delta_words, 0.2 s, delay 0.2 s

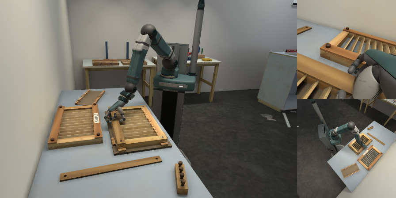R -165 573 1021, 15 87 -47, -96 2 -28, 28, tips 16 17 107, 16 76 108, 6 45 63. Base. Camera 617, 2 37 93, 100 -5 0

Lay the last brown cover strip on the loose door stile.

R up 5 tipaway 0 open 3t500498500i500502500m500499510 B500500500
